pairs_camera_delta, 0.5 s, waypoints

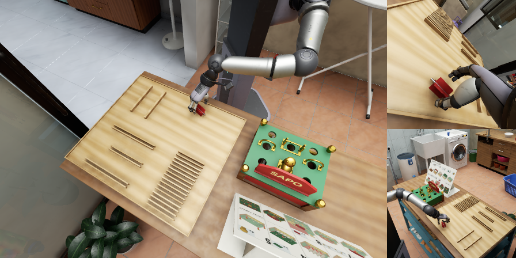R 27 -98 853, 3 48 88, -76 58 -29, 58, tips 13 4 105, 20 75 106, 5 74 105, -8 34 56. Base. Camera 748, -3 -48 -88

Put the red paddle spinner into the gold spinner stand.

position x=+1 y=+11 z=+18 rotation rx=+0.1 ry=+0.2 rz=-0.1 grip=-13 thumb thumb_x=+0 thumb_y=+7 thumb_z=+0 index index_x=+0 index_y=-7 index_z=+0 middle middle_x=+0 middle_y=-7 middle_z=+0 ring ring_x=+0 ring_y=+0 ring_z=+0 | base forward=+0 left=+0 turn_left=+0.0
